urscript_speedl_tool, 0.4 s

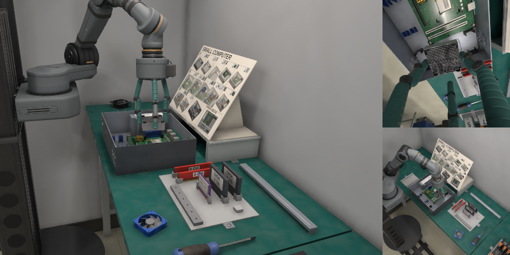R -103 343 951, 4 99 -13, 73 6 68, 82. Base. Camera 491, 2 35 94, 100 -5 0

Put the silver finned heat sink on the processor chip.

speedl(in_tool([0.140, 0.148, 0.024, -0.02, -0.02, -0.22]), a=5)
rq_move(107)
set_base([0.000, 0.000, 0.000])
